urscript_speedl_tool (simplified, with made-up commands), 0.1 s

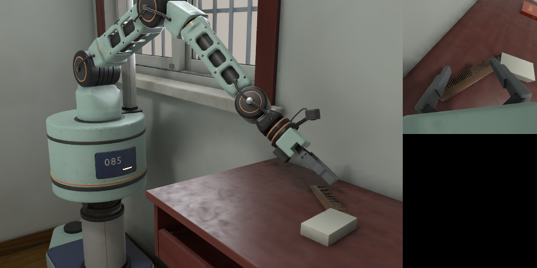R 273 298 770, 67 57 -49, -39 -29 -87, 80. Camera 350, 0 26 97, 100 -1 0

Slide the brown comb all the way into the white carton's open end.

speedl(in_tool([0.006, -0.012, -0.023, 0.43, 0.24, -0.60]), a=5)
rq_move(1)
